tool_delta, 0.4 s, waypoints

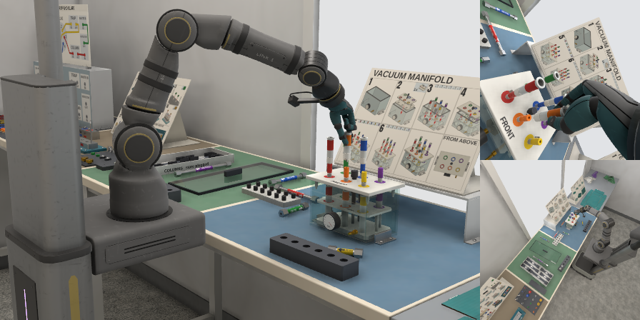R 260 316 1539, 23 97 -9, 59 -6 81, 4, tips 13 27 104, 13 49 106, 6 38 53. Base. Camera 553, 0 23 97, 100 0 0

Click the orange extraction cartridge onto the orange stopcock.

R502500505500500500496t502514495i502486495m500500500
